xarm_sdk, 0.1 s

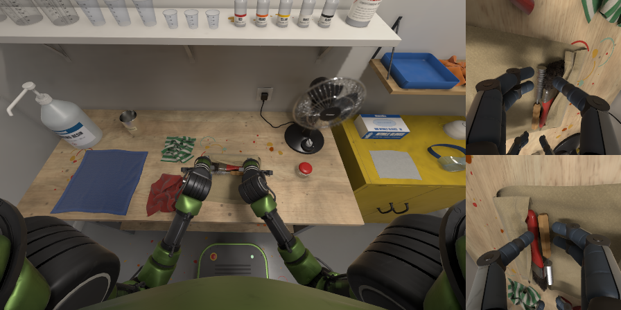R 456 -69 957, 37 0 -93, -93 4 -37, 26, tips 0 -22 145, 12 21 146, -12 21 146. L 460 112 969, 37 -1 -93, 93 0 37, 26, tips 0 22 145, 12 -21 146, -12 -21 147. Base. Head 0 58. Camera 101 0 1677, 53 0 -85, 0 -100 0
right.set_servo_cartesian([456.3, -69.1, 956.9, -158.2, 0.7, -92.2])
right.set_gripper_position(177)
right.move_thumb(0.0, -22.3, 145.2)
right.move_index(11.5, 20.8, 146.3)
right.move_middle(-11.5, 21.3, 146.4)
left.set_servo_cartesian([459.7, 112.1, 969.2, 158.1, 0.2, 89.8])
left.set_gripper_position(177)
left.move_thumb(0.0, 22.2, 145.2)
left.move_index(11.5, -21.4, 146.3)
left.move_middle(-11.5, -21.0, 146.8)
base.move(0.0, 0.0, 0.0)
head.move(0.0, 58.0)

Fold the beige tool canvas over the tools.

right.set_servo_cartesian([438.6, -68.9, 957.0, -164.8, 0.4, -92.3])
right.set_gripper_position(175)
right.move_thumb(0.0, -22.0, 145.1)
right.move_index(11.5, 21.1, 146.3)
right.move_middle(-11.5, 22.1, 146.5)
left.set_servo_cartesian([441.9, 112.2, 968.1, 164.7, 0.3, 89.8])
left.set_gripper_position(176)
left.move_thumb(0.0, 23.0, 145.3)
left.move_index(11.5, -22.1, 146.3)
left.move_middle(-11.5, -21.5, 147.2)
base.move(0.0, -0.1, 0.0)
